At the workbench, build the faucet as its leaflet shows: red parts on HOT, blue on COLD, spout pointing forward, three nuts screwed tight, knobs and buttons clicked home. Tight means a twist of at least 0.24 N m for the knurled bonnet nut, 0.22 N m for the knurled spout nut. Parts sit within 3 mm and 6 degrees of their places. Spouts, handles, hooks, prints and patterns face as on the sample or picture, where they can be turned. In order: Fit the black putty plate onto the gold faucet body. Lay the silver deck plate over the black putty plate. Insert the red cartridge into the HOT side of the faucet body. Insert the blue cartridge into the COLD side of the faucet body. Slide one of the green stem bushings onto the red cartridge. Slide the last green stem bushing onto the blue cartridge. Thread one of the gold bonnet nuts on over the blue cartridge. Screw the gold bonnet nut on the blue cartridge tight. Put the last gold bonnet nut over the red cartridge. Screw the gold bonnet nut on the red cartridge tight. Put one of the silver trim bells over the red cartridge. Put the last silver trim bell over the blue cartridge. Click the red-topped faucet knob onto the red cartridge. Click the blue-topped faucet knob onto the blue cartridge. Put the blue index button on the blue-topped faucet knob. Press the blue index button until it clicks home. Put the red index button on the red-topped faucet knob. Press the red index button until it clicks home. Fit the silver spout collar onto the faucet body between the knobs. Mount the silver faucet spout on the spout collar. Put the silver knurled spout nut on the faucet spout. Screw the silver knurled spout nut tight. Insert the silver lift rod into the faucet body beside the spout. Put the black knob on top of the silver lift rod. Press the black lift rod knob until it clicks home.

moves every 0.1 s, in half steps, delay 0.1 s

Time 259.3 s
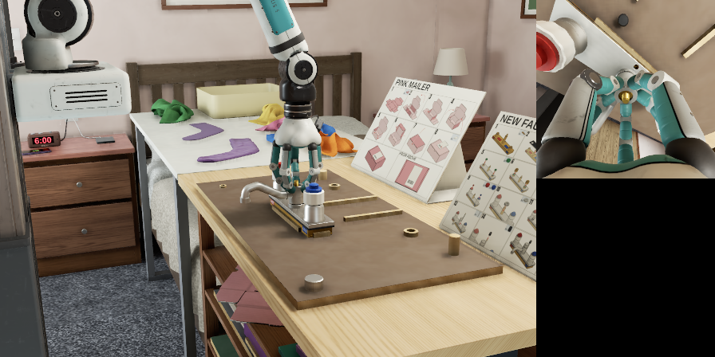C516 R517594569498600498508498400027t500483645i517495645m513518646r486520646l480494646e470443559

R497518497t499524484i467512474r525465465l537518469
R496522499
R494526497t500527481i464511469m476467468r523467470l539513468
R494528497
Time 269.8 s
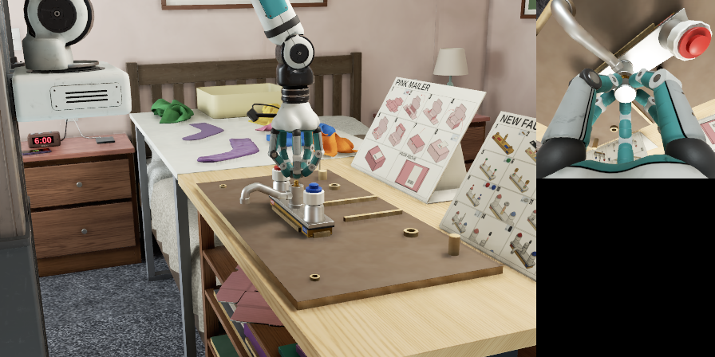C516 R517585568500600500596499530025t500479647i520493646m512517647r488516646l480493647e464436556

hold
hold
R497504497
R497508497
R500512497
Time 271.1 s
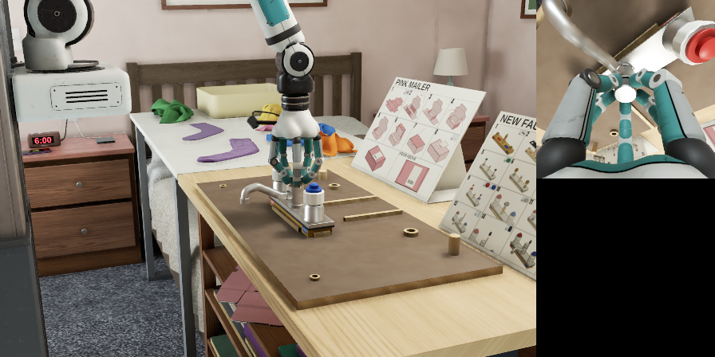C516 R517589568500600500597500525025t500479647i520493646m512517647r488516646l480493647e467439557

R499502499500552500500t500513493i486505492r508487492
R497500497500568500500
R497500497500588500500
R500502497500602500500
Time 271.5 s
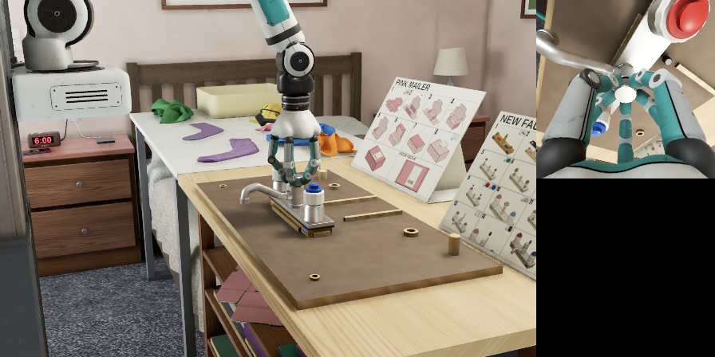C516 R517589568500600500597500477025t500479647i520493646m512517647r488516646l480494647e467439557

R499500499500606500500
R499500499500608500500
R499502499500608500500
R499500499500608500500
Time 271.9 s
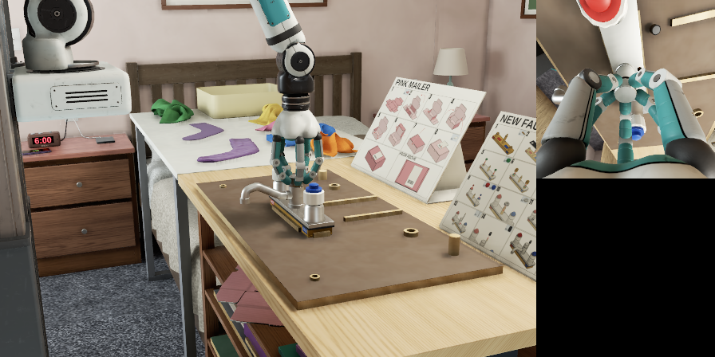C516 R517589568500600500552500415025t500479647i520493646m512517647r488516646l480494647e467439557

R499500499501608499500
R499502499501608499500
R499500499500608500500i487505493l516503492
R499500499500608500500
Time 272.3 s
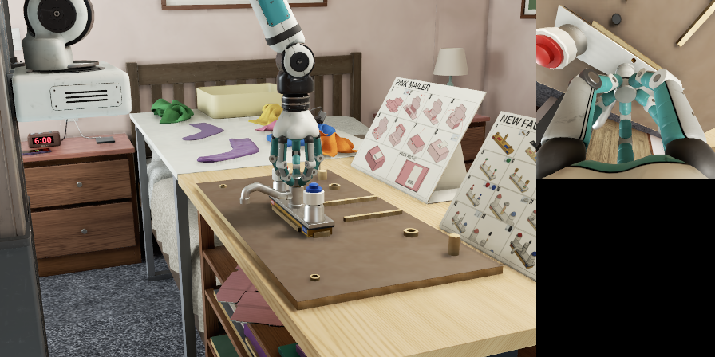C516 R517589568500600500466500406025t500479647i520493646m512517647r488516646l480494647e467439557

R499502499500608500500
R499500499500608500500
R499500499500592500500
R499502499500558500500
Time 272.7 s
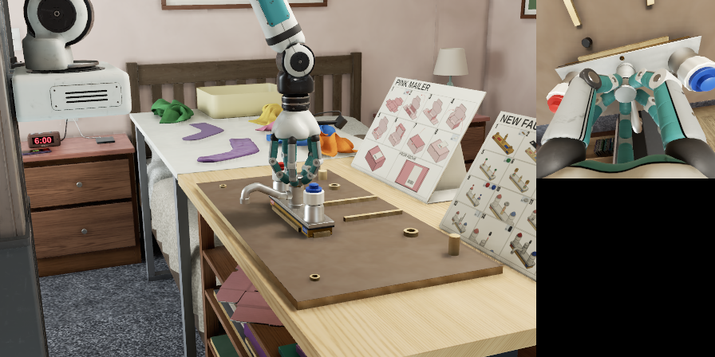C516 R517589568500600500416500446025t500479647i520493646m512517647r488516646l480494647e467439557

R499500499500528500500
R500500497500510500500
hold
hold
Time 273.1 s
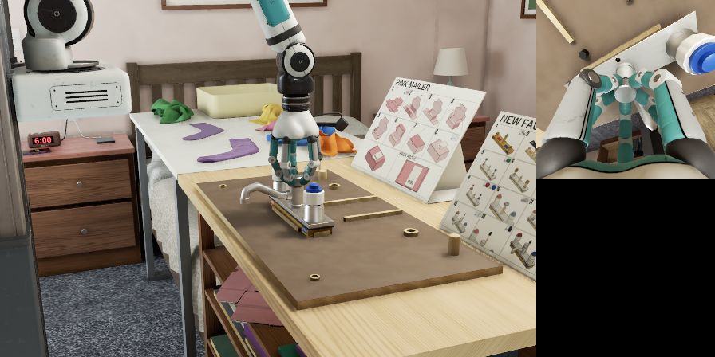C516 R517589568500600500410500457025t500479647i520494646m511517647r488516646l480494647e467439557

R499502499500496500500t500507497i493503496m495491495r505493496l509502496
R499500499500490500500t500501500i499500500m499499500r501499500l501500500
R499500499500476500500t500499500i501500500m501500500r500501500l499500500
R499502499500458500500m501500500
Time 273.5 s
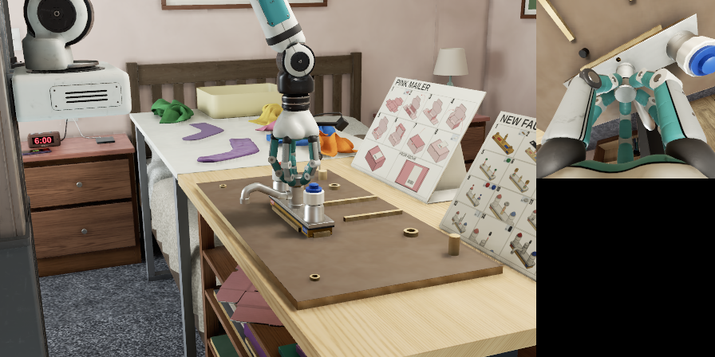C516 R517589568500600500414500449028t500478648i521493647m512518648r487517647l478493648e467439557

R499502499500430500500t500499499i501499499m501500499r500500499l499500499
R499502499500406500500m501500499r500501499
R499502499501394499500t500496500i504498500m503503500r498504500l496499500
R499502499501392499500t500494500i506498501m505506499r496506500l495498500
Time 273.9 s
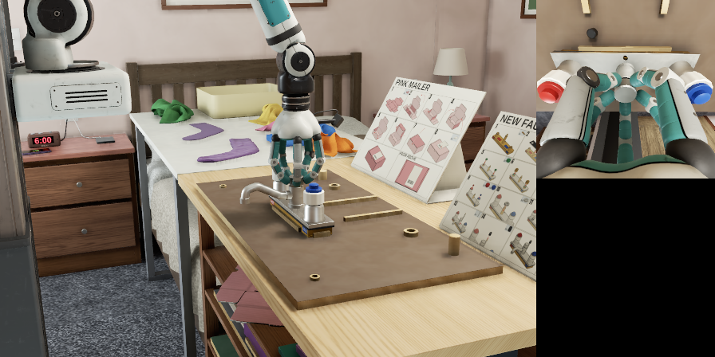C516 R517589568500600500460500408031t500476647i522493646m513519647r486519646l477493647e467439557

R500500497500392500500t500495500i505499501m504504499
R500500497500392500500t500498500i502500501r499502500l498499500
R499502499500392500500m501500500
R497502497500392500500
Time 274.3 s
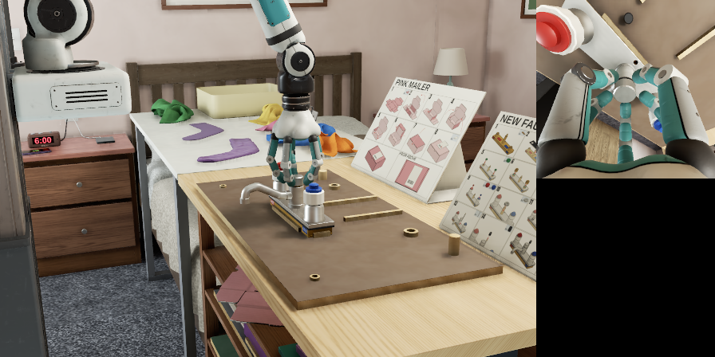C516 R517589568500600500537500407041t500472647i527492647m517523646r483523647l473491647e467439557

R499502499500392500500m499500500
R499500499500392500500
R499500499500392500500
R499502499500392500500m500499500
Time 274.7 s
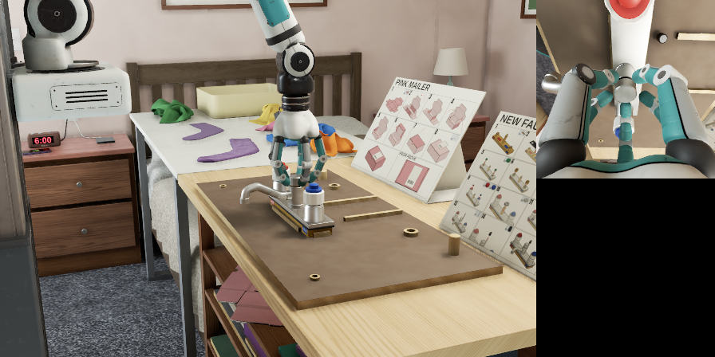C516 R517589568500600500592500462040t500472647i526492647m516523647r484523647l473491647e467439557

R499502499501392501500
R499502499501392501500
R499500499500392500500
R497500497500392500500
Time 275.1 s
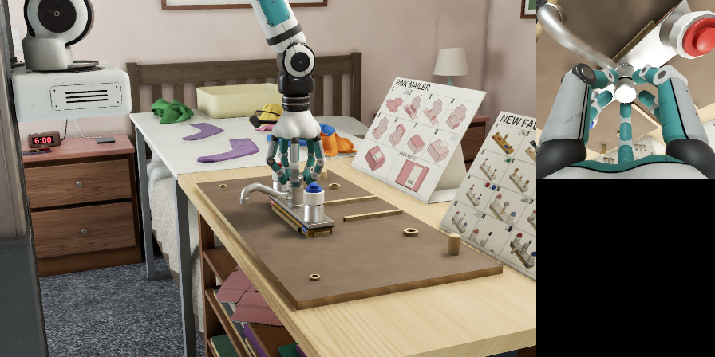C516 R517589568500600500592500539040t500472647i526492647m516522647r484523647l473491647e467439557

R499500499500392500500
R499502499500392500500
R499502499501392499500
R499502499501392499500
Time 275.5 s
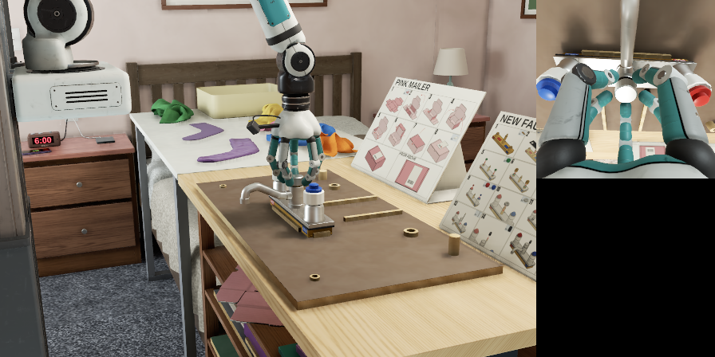C516 R517589568500600500536500593040t500472647i526492647m516522647r484523647l473491647e467439557

R499500499500392500500
R499502499500392500500
R499502499500392500500
R499502499500392500500
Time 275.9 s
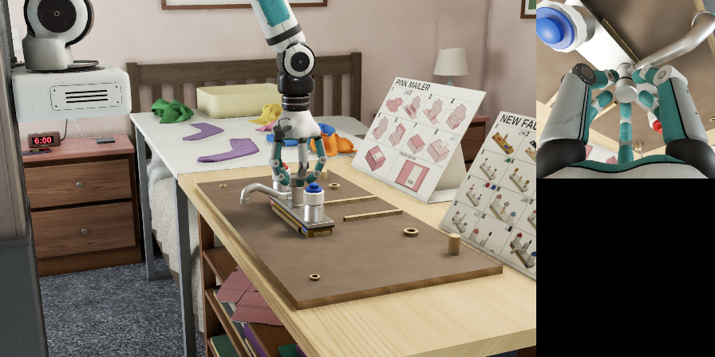C516 R517589568500600500459500591040t500472647i526492647m516522647r484523647l473491647e467439557

R499500499500392500500
R499500499500392500500
R499500499501394499500
R499502499501408499500
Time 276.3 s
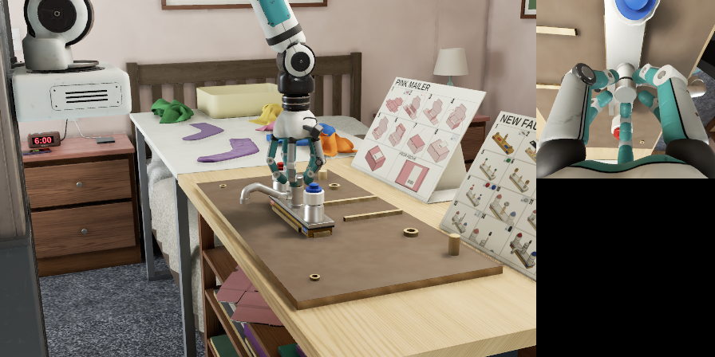C516 R517589568500600500406500535040t500472647i526492647m516522647r484523647l473491647e467439557

R499502496500430500500
R499502496500458500500
R499500499
hold
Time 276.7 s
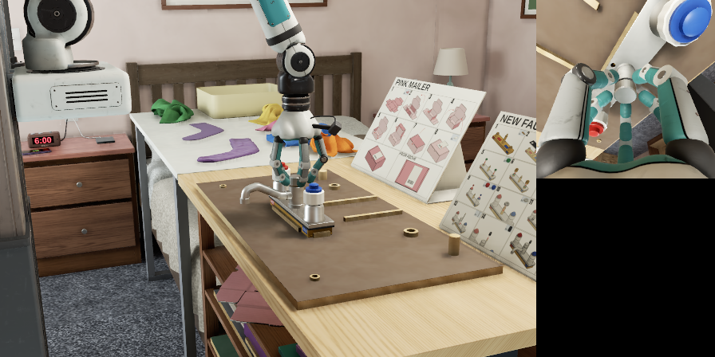C516 R517589568500600500400500501040t500472647i526492647m516522647r484523647l473491647e467439557

hold
R499502499500504500500t500502500i498500500l501500500
R499502499500508500500t500505500i495501500m497497500r502497500l505502500
R499502499500514500500t500506500i494502500m497496500r503496500
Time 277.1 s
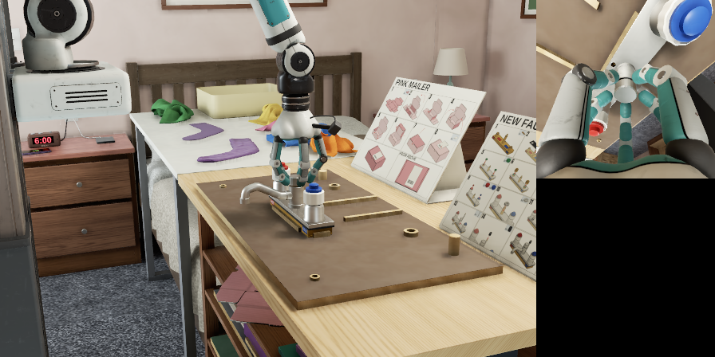C516 R517589568500600500400500504038t500474647i525492647m516522647r484522647l474492647e467439557

R499500499500522500500t500506500i494502500m497496500r503496500l506502500
R499500499500542500500t500506500i494502500m497496500r503496500l506502500
R499502499500564500500t500501499i494502499m497496500r503496500l506502499
R497502497500586500500t500500499i499501499m499500500r503496500l501500499
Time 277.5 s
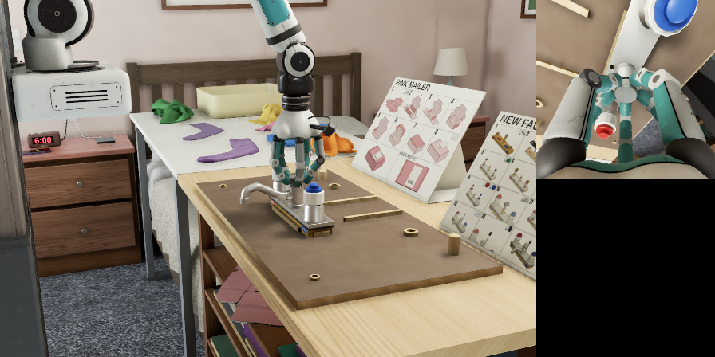C516 R517589568500600500406500534029t500479648i520493648m514518647r487518647l479494648e467439557

R497502497500600500500t500505498i493503497m497496498r502496498l506501497
R499502499500606500500t500510496i488505493m493491494r505492494l512503494
R499502499500608500500t500514494i482506490m490487491r509488491l518505491
R499502499500608500500r509487492
